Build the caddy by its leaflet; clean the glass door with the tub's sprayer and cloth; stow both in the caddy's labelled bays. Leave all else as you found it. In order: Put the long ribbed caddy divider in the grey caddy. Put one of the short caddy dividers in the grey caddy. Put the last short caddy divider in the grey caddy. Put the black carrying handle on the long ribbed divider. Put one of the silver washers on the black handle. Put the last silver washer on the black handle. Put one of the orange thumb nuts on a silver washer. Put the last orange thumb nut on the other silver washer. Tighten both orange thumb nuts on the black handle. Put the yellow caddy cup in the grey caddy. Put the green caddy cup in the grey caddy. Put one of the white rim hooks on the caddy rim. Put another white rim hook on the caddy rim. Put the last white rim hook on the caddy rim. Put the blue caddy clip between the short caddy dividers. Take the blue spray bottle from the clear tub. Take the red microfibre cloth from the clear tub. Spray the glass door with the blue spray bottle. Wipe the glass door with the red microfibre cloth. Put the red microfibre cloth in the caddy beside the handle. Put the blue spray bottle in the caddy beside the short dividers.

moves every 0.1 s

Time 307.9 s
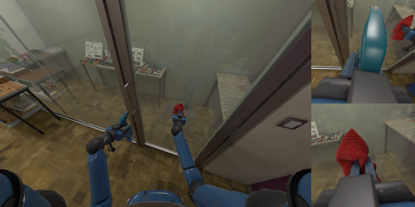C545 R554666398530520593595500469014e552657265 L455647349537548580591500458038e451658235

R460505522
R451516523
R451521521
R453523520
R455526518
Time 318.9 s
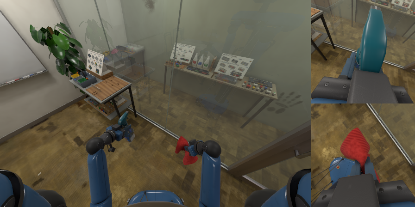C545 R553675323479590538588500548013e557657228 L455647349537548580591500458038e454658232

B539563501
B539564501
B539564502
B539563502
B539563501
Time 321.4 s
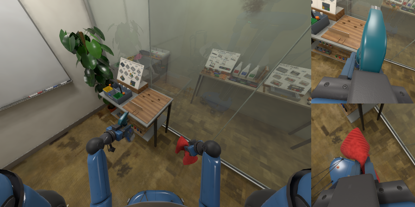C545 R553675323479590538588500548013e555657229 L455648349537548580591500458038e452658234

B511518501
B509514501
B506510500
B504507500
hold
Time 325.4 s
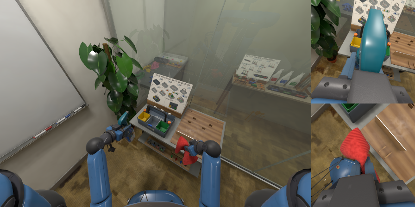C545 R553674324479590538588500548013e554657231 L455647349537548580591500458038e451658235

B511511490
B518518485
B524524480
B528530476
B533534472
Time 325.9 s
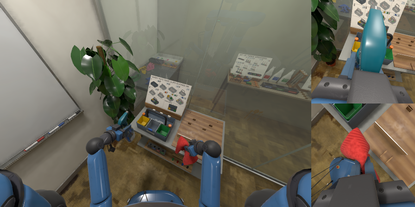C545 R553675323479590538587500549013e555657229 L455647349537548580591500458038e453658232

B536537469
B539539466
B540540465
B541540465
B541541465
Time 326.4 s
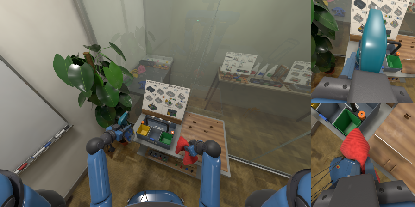C545 R553675323479590538587500549013e556657229 L455647349537548580591500458038e453658232

R500500500500501500500 B540540466
B537537468
B533533471
B529530474
B524525479
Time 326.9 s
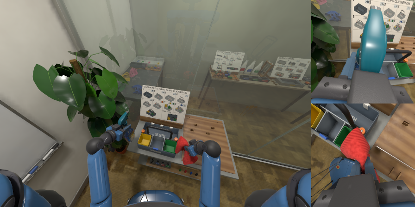C545 R553675323479590538587500548013e555657229 L455648349537548580591500458038e452658232

B518519484
B512513489
B506507494
hold
hold
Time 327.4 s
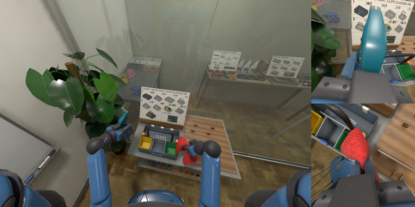C545 R553675323479590538587500549013e554657230 L455648349537548580591500458038e451658234

hold
hold
hold
hold
hold
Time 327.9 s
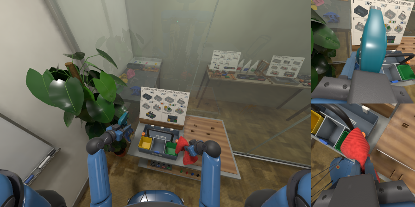C545 R553675323479590538587500548013e554657230 L455648349537548580591500458038e451658234

R501499499
hold
hold
hold
R496490502501498496500
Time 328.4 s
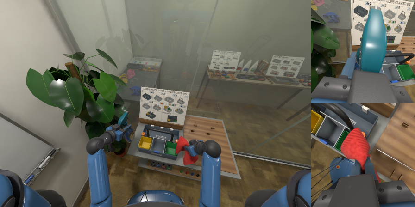C545 R553674323479590538587499549013e553657230 L455647349537548580591500458038e451658235

R491479505503496491500
R482468510504493485500
R474463514506489481500
R464469520506487478500
R458480525506487478500
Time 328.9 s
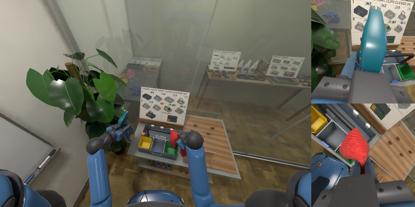C545 R539658331502589545571467562013e556659245 L455647349537548580591500458038e450658235

R458489534503486481500
R462496542498485486500
R470501548494484491500
R477504551491485494500
R482510548489486496500
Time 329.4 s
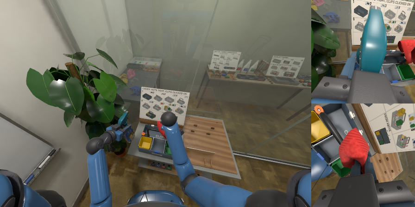C545 R521658356509592539544461581013e543654272 L455647349537548580591500458038e451658234

R485517541487487498500
R488529528486488500500
R490540515485490502500
R492546506484492503500
R494546502484493504500
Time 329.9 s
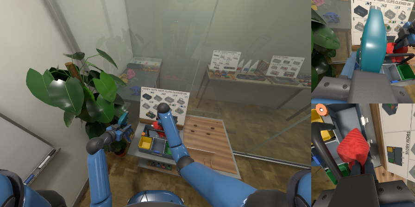C545 R514677367503599513527487595013e539646288 L455647349537548580591500458038e451658235

R496543500486494504500
R497539498490496503500
R498534497493498502500
R499532496494499501500
R499531496495499501500
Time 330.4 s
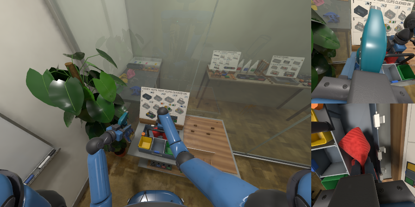C545 R513697366500600497522503597013e539644293 L455647349537548580591500458038e451658234

R499531495496499501500
R500531495497500501500
R500530495497500501500
R499525496497500501500
R499518497498500501500
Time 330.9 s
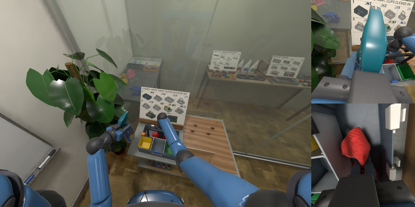C545 R512713364498600491522509597013e539642294 L455647349537548580591500458038e451658234

R500509498
hold
hold
hold
R500500499499499500500
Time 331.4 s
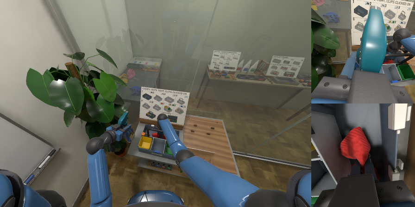C545 R512715364498600491522509597013e539642295 L455647349537548580591500458038e451658235

R500500499499499500532
hold
hold
hold
hold
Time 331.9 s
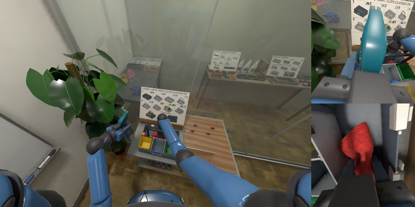C545 R512715364498599490521510597045e539642295 L455647349537548580591500458038e451658234

hold
hold
hold
R500494501501500500500
R501483502502500500500
R501472503503500500500
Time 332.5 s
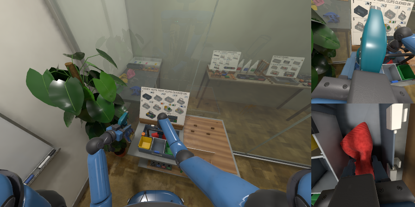C545 R512711364498600492521509597045e539643294 L455647349537548580591500458038e451658234

R502463504504500499500
R502457505505500499500
R501455505505501499500
R503453504508503498500 L502497498500501500500
R506447501513505497500 L508493496500502500500
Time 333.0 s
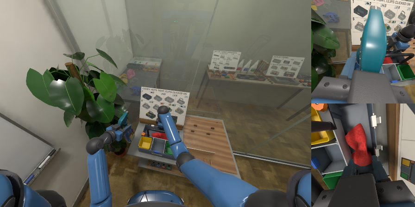C545 R513688367500600503523497597045e540645291 L455647349537548579590500457038e451658235

R508443497516506497500 L518493491500505500500
R509441495518508497500 L532500483501510500500
R511448487518510498500 L545508478501514500500
R514462473517512500500 L555511477500517500500
R517476461515513501500 L561511482499518500500
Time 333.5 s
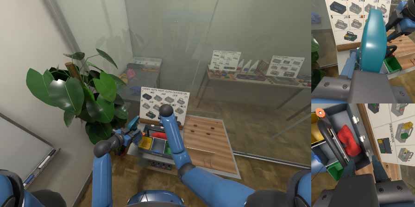C545 R519660361506594534538466586045e541651280 L475649341552548571580501440038e449657228

R520487451513514503500 L564509490500519500500
R524497447510515506500 L562507497500519500500
R530506449506516510500 L555504502500517500500
R536516455502517515500 L544502505500513500500
R541526464497516521500 L531501504500509500500
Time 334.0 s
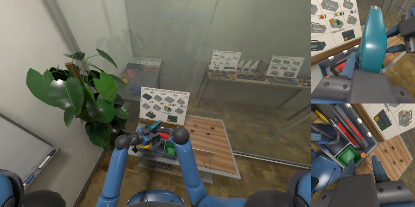C545 R534660334504588547566463565045e554659249 L505653339571548551558500418038e447659239

R541530471493514523500 L518500502500505500500
R536528476493513522500
R529523482494511518500 L500499500
R520516488496507512500
R511509493498504506500
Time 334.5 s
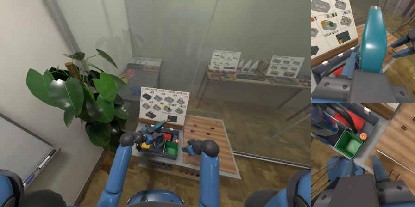C545 R552673323480590538586498550045e554657230 L510653340574548548554500416038e447659242

R505504497499502502500
hold
R500500500
hold
L500499500
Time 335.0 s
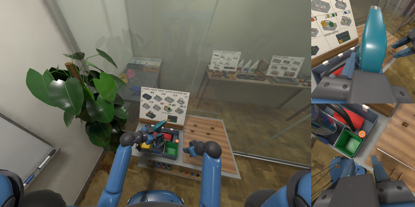C545 R553675322479590538587500549045e553657230 L510654340574548548554500416038e447659242

L500501500498500502500
L500503500
L500502500499500501500
L500504500
L500508499
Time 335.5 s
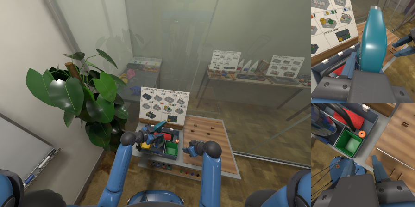C545 R553674322479590538587500549045e553657230 L510655340572551546554500416038e448659243

L500513499
L499517499
L499521500
L500526500
L500529499
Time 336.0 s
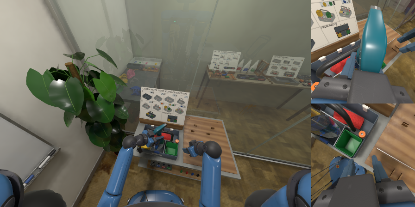C545 R553674322479590538587500549045e553657230 L510666340573551547554500416038e447659239

L499528499
L499523499
L499516499
L500510499
L500507500
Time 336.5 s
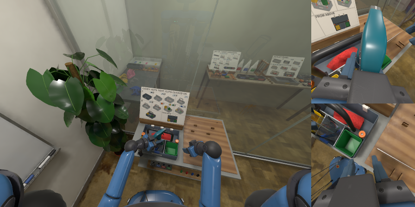C545 R553674322479590538587500549045e553657230 L510678340572551547554500416038e446658236

L500505500
hold
hold
L500501499500500501526
hold
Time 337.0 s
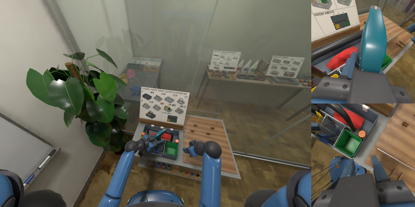C545 R553674322479590538587500549045e553657230 L510679340572551547554500416038e446658237

L499501500500500500500
hold
hold
L500499500
hold
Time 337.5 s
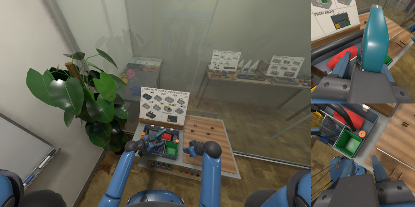C545 R553674322479590538587500549045e553657230 L510680340572551547554500416064e446658236

hold
hold
hold
L496499497
L488497492
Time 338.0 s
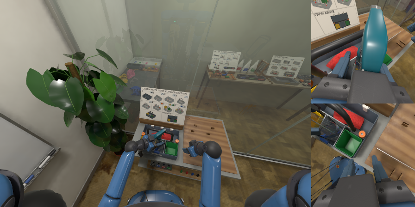C545 R553674322479590538587500549045e553657230 L509679340572551547554500416064e446658236

L480494488
L474493486500499500500
L468492488499496501500
L458490492497492503500
L449487497496489504500
